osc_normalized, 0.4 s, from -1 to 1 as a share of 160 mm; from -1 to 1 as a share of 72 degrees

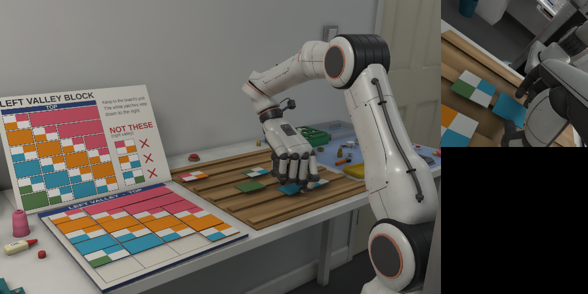R 504 -188 19, 2 0 -100, -100 5 -2, 33, tips 22 29 160, 22 104 162, 9 62 106, -14 57 94, -30 55 84. Base. Camera -243 666 479, 75 -60 -30, -62 -78 2

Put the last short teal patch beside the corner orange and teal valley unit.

[0.000, 0.003, -0.049, 0.000, 0.000, 0.000, 0.65, 0.003, 0.025, -0.022, 0.011, -0.044, -0.022, 0.000, 0.000, 0.000, 0.000, 0.000, 0.000, 0.000, 0.000, 0.000, 0.000, 0.000, 0.000]
